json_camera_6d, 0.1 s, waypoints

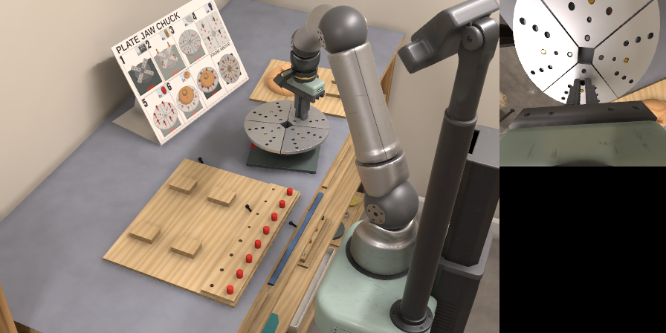R 142 -143 1880, 0 77 64, -71 -45 54, 9. Base. Camera 1205, 0 -76 -65
{"arm": {"position": [0.142, -0.143, 1.880], "rotation": [-0.701, 0.457, -0.547, -0.713, -0.451, 0.537], "gripper": 0.009}, "base": [0.000, 0.000, 0.000]}

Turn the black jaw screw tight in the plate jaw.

{"arm": {"position": [0.141, -0.143, 1.881], "rotation": [-0.946, 0.209, -0.249, -0.325, -0.614, 0.719], "gripper": 0.000}, "base": [0.000, 0.000, 0.000]}
